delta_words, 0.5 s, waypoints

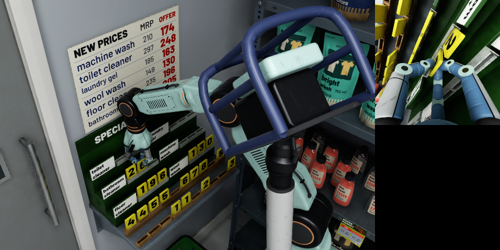R -160 943 970, 2 100 3, -72 0 69, 4, tips 0 -14 147, 7 5 146, -6 5 146. Base. Camera 1954, 0 63 78, 100 0 0

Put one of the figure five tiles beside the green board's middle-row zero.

R right 0 open 12t500496500i507504501m493504501 B500500500
